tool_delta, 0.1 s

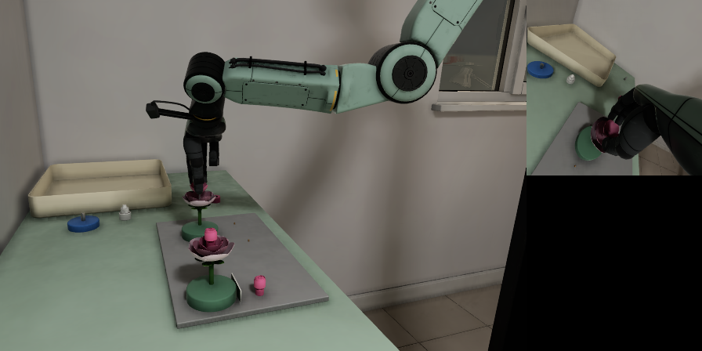R -138 247 835, 2 100 2, -18 -2 98, 37, tips 20 28 149, 31 83 150, 8 84 150, -14 49 78. Camera 387, 1 26 96, 100 -2 0

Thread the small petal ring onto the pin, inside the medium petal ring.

R500500505500500500498t500501500i500500500m500499500r500500500
